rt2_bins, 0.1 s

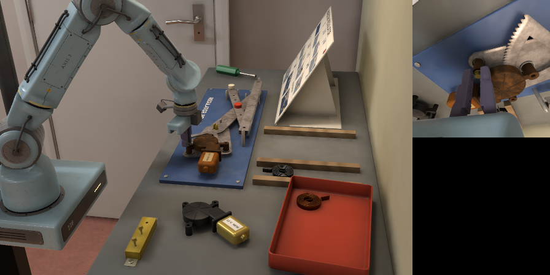R 430 256 54, 1 0 -100, 22 97 0, 12. Base. Camera 768 -1007 727, -19 87 -46, 98 20 -4

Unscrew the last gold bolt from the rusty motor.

0 128 128 128 128 128 104 211 128 128 128
